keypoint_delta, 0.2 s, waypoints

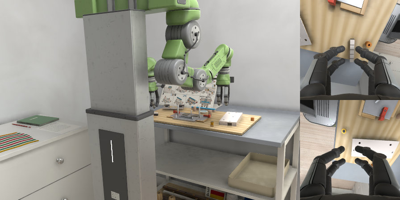R 368 341 1475, 0 100 0, 36 0 93, 25, tips 18 -20 147, 18 20 146, -18 20 146, -18 -20 146. L -1 408 1758, 4 100 0, -37 1 -93, 25, tips 18 20 146, 18 -20 147, -18 -20 146, -18 20 146. Base. Camera 485, -1 21 98, 100 5 0

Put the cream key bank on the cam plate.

R500500500499500497502500505t500500500i500500500m500500500r500500500 L495506496492501501491501502t500500500i500500500m500500500r500500500 B500500500
